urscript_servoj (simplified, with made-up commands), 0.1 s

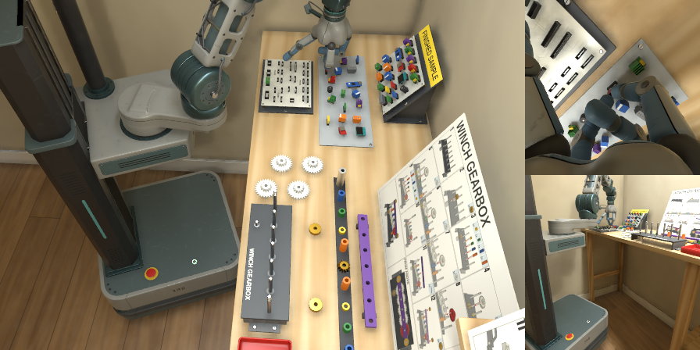R joints 27 -45 26 93 0 61 38, 602 51 841, 0 0 -100, 94 -35 0, 81, tips 0 -123 138, 11 0 154, 0 -23 105, -10 0 154. Torso joints 476. Base. Camera 114 -912 1725, 17 57 -81, 96 -29 -1
servoj([0.4698, -0.7793, 0.4454, 1.6287, 0.0007, 1.0660, 0.6692])
rq_move(127)
set_thumb([0.000, -0.123, 0.138])
set_index([0.011, 0.000, 0.154])
set_middle([0.000, -0.023, 0.105])
set_ring([-0.010, 0.000, 0.154])
set_torso([0.476])
set_base([0.000, 0.000, 0.0000])

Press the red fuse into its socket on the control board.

servoj([0.4635, -0.7713, 0.4271, 1.6126, 0.0011, 1.1011, 0.6673])
set_thumb([0.000, -0.126, 0.135])
set_index([-0.003, 0.000, 0.145])
set_middle([0.000, -0.024, 0.105])
set_ring([0.004, 0.000, 0.145])
set_base([0.000, 0.000, 0.0002])
